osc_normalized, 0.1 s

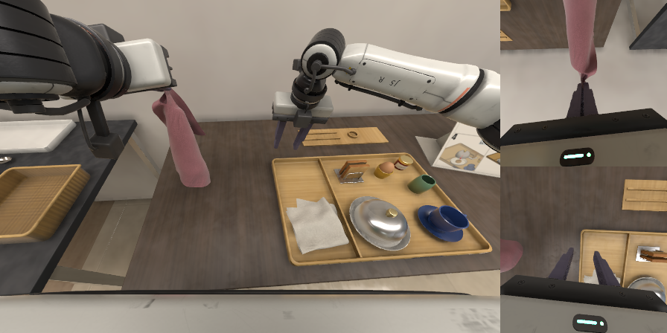R 520 -112 1000, 17 5 -98, -4 -100 -6, 50. L 494 183 1196, 86 8 -51, -14 99 -9, 3. Base. Head 0 52. Camera 145 0 1361, 62 0 -78, 0 -100 0

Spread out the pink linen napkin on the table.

[0.000, 0.000, 0.000, 0.000, 0.000, 0.000, 0.22, 0.013, 0.001, 0.006, 0.037, -0.017, -0.022, 0.91, 0.000, 0.000, 0.000, 0.000, 0.000]
